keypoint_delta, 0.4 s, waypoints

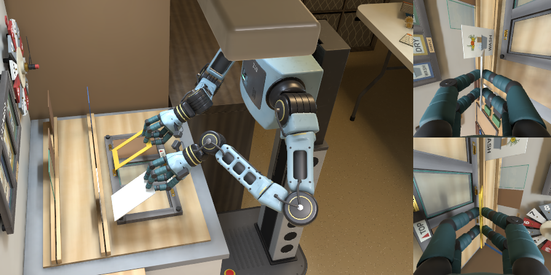R -133 1089 1249, -78 60 -19, -58 -80 -15, 0, tips 19 -9 130, 19 5 130, -19 5 130, -19 -9 131. L -99 1045 1000, -80 57 -20, 55 82 14, 0, tips 19 6 131, 19 -7 131, -19 -8 130, -19 6 131. Base. Camera 1233, 4 65 76, 100 -6 0

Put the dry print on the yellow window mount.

R554542483479470490484467492t500507497i500491496m500490495r500512495 L500500500t500490495i500513494m500508497r500488494
